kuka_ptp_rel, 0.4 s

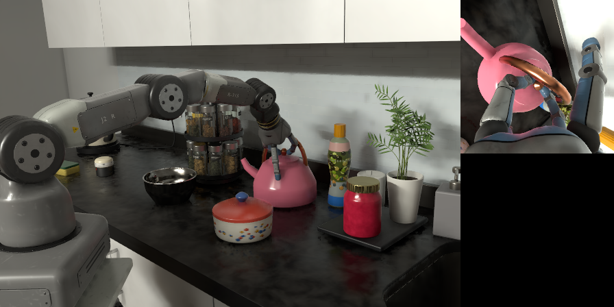R joints 47 72 32 21 40 49, 519 -466 138, 57 -29 -77, -34 -94 10, 13, tips 0 -12 123, 84 0 118, 0 14 123, -88 0 115. Torso joints 330. Camera -729 -387 466, 97 5 -25, 4 -100 -5

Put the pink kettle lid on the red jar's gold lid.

PTP_REL {A1 -0.01, A2 -0.22, A3 -0.36, A4 -0.26, A5 0.56, A6 0.34}
GRIP(0.5)
SET_index({index_x -5.5, index_y 0.0, index_z 3.2})
SET_ring({ring_x 1.1, ring_y 0.0, ring_z 0.6})
